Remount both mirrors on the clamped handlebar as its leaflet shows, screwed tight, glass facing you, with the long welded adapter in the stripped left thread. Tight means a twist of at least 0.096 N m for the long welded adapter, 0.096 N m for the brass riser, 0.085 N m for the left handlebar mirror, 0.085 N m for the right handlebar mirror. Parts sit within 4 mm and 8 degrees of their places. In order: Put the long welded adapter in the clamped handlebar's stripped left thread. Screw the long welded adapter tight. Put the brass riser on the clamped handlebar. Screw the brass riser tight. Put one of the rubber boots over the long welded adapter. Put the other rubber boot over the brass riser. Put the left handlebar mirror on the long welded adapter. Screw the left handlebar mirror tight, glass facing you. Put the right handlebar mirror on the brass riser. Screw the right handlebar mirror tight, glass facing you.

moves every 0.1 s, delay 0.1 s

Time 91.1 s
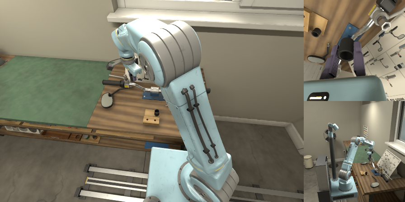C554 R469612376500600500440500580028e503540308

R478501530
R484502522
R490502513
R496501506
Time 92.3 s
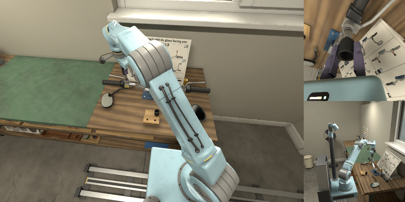C554 R459618388500600500440500580028e497551317

R499516499
R500517500
R500518501
R500515500
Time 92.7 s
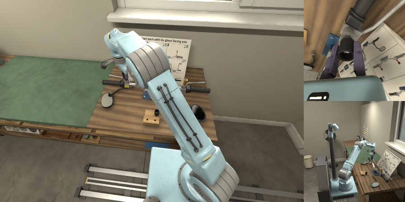C554 R458625388500600500440500580028e496553318

R500510500
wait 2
R501501500
hold
R501501500500500500509
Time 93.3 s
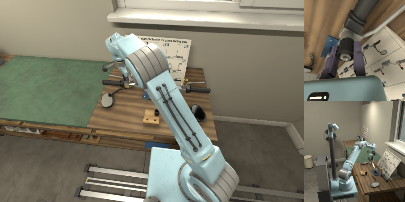C554 R458629388500600500440500580029e495554318

hold
hold
hold
R499499500
R499496501
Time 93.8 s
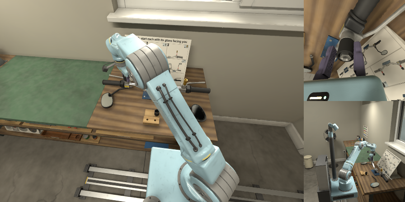C554 R458629388500600500440500580038e495554318

R498492502
R499484502
R500478500
R506479495
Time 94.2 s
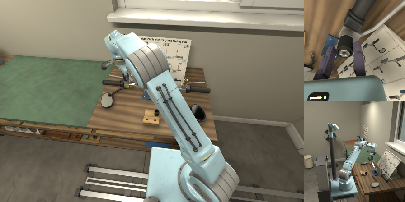C554 R458625388500600500440500580038e495554318

R512485489
R522491479
R530497471
R536501466e518468470
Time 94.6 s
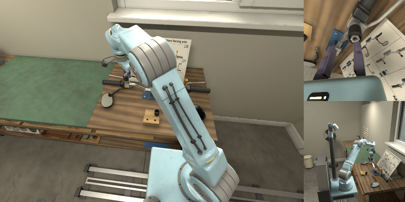C554 R465618381500600501440499580038e502542309

R537506465e519471472
R537511465
R537516466
R535522467
